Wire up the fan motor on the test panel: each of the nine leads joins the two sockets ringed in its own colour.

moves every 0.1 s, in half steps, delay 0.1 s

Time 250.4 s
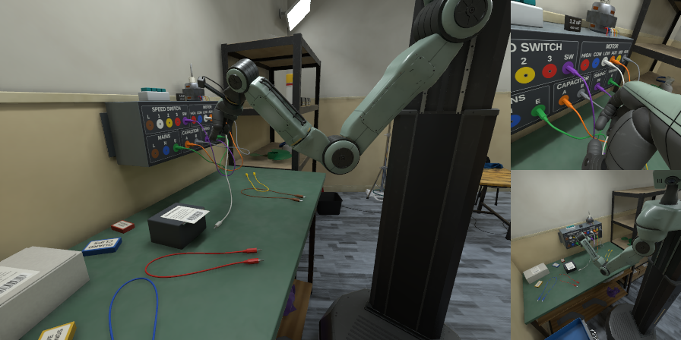C516 R460528444459591506489489599007t522537628i523576631m508552589r487548580e558536409

R497542395497458498500
R499542396497458498500
R500542397497458498500
R499546396496458499500
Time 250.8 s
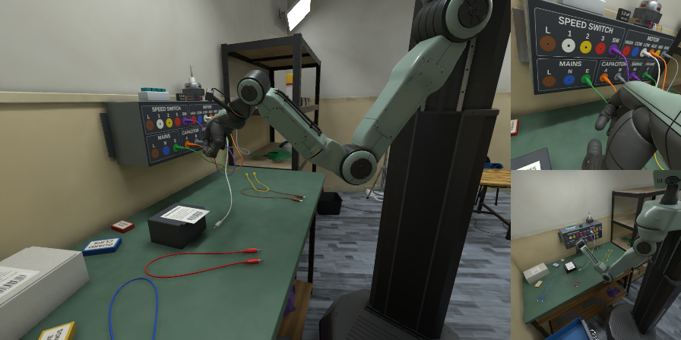C516 R460537420461592492458490590007t522537628i523576631m508552589r487548580e567542404

R499546396496460499500
R498546398496460499500
R495546398496458499500
R493546397494458498500
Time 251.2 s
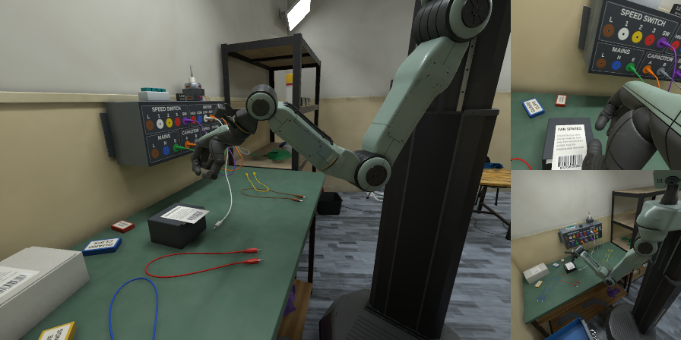C516 R460548397467592479432493573007t522537628i523576631m508552589r487548580e574545401

R493544397495460496500
R493544394495460496500
R491542393495458496500
R491540393497458498500
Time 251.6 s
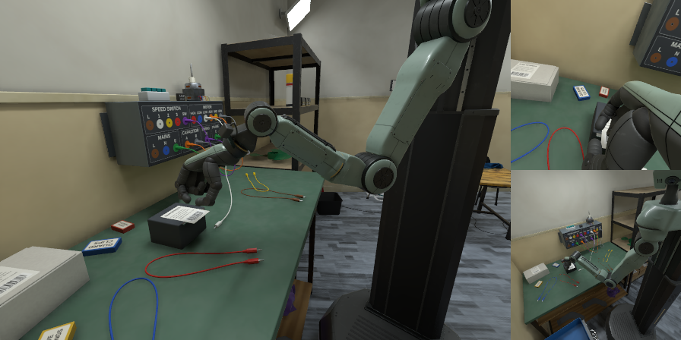C516 R459557373478592468413496549007t522537628i523576631m508552589r487548580e575546398

R492536391497460498500
R494532392497460498500
R495532391497458498500
R496530389497460498500
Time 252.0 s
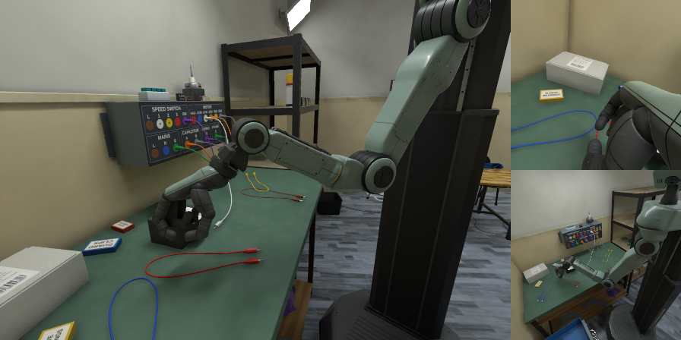C516 R459566349492592462402499519007t522537628i523576631m508552589r487548580e572543393

R501530390496460499500
R506534394494462501500
R509536399494466501500
R510540417494472501500
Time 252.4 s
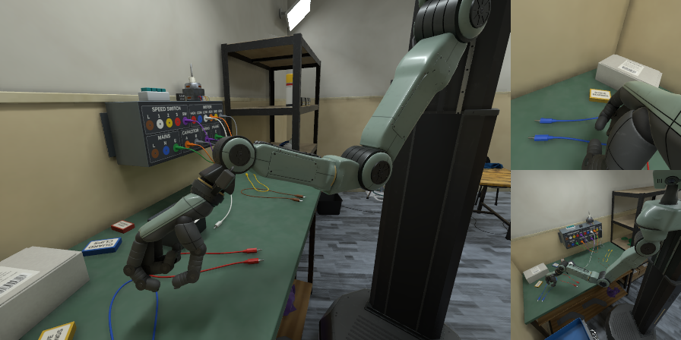C516 R460573324505591459401501489007t522537628i523576631m508552589r487548580e565538387

R508544446494482501500
R503534472497492500500
R500514493
hold
